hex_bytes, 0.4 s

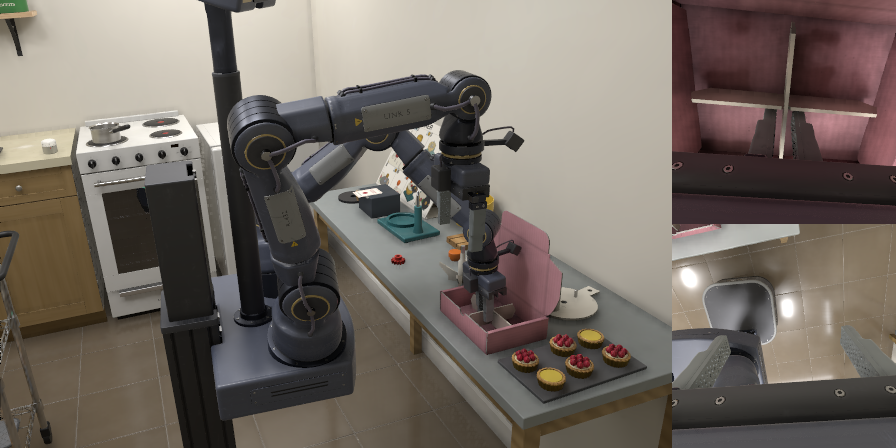R 184 405 934, 0 100 0, 25 0 -97, 110. L 311 754 1237, 8 100 3, 34 0 -94, 14. Base. Camera 786, -2 38 92, 100 5 0

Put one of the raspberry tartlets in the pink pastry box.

8297F484080680981C0007FE7FA7BE7F47FD7FEC8C800800800
